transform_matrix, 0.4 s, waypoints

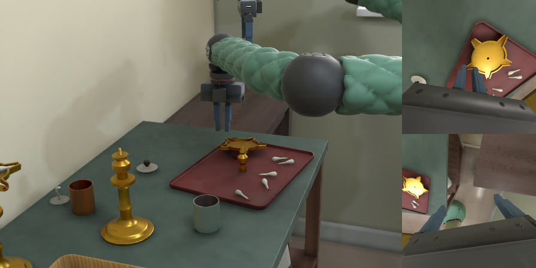R 665 -496 1079, 0 0 -100, 0 -100 0, 110. L 762 -207 902, 2 10 -99, -95 31 1, 15. Camera 839 1219 1457, -1 -93 -37, -100 3 -4
right matrix: 1.000 0.000 -0.002 0.665 0.000 -1.000 0.001 -0.496 -0.002 -0.001 -1.000 1.079; gripper: 0.110
left matrix: -0.313 -0.949 0.024 0.762 -0.944 0.314 0.099 -0.207 -0.102 0.008 -0.995 0.902; gripper: 0.015

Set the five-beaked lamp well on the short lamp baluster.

right matrix: 1.000 -0.001 -0.001 0.665 -0.001 -1.000 0.000 -0.496 -0.001 0.000 -1.000 1.079
left matrix: -0.300 -0.953 0.025 0.754 -0.948 0.301 0.099 -0.221 -0.102 0.006 -0.995 0.887
